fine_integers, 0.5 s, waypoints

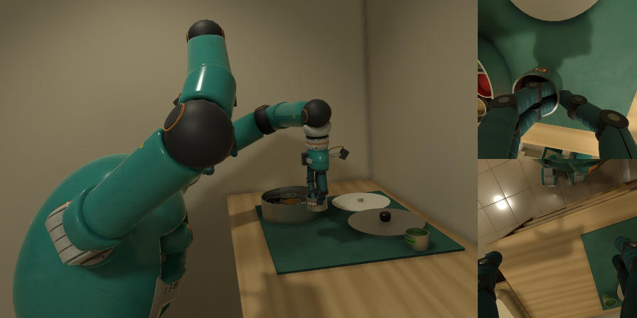R 299 -54 312, 0 0 -100, 0 100 0, 126, tips 0 -75 146, 12 74 147, -12 74 147. L 477 228 125, -4 12 -99, 32 -94 -13, 0, tips 0 9 145, 12 -7 146, -12 -8 146. Base. Camera 531 -819 476, -24 95 -21, 97 22 -10
29918,-5442,31168,0,31415,19,12610,0,-7488,14559,1151,7362,14674,-1151,7362,14674,47728,22756,12538,-29727,-4897,269,0,0,861,14462,1151,-723,14612,-1151,-758,14614,0,0,0

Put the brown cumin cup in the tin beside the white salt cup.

29913,-5423,31181,8,31412,7,12610,0,-7487,14559,1151,7360,14675,-1152,7360,14675,43023,42519,12461,-29996,-1614,-75,0,0,-1582,12973,1151,1215,13573,-1151,1181,13578,-1,-8,0
